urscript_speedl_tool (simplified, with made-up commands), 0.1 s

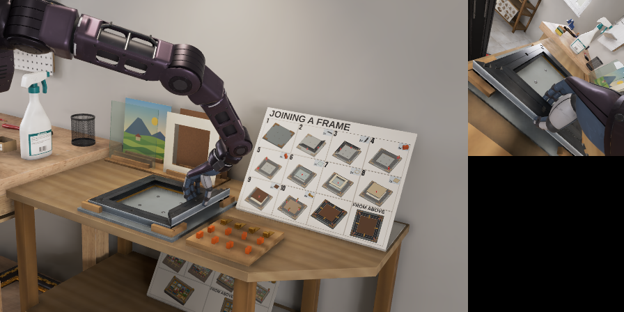R -63 542 1348, -1 100 -1, -89 -1 46, 31, tips 13 18 104, 17 62 105, 3 62 105, -11 61 102, -23 59 92. Base. Camera 585, 2 29 96, 100 -6 0

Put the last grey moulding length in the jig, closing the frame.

speedl(in_tool([-0.002, 0.002, 0.016, 0.00, 0.00, 0.00]), a=5)
rq_move(203)
set_thumb([0.000, 0.000, 0.000])
set_index([0.000, 0.000, 0.000])
set_middle([0.000, 0.000, 0.000])
set_ring([0.000, 0.000, 0.000])
set_little([0.000, 0.000, 0.000])
set_base([0.000, 0.000, 0.00])
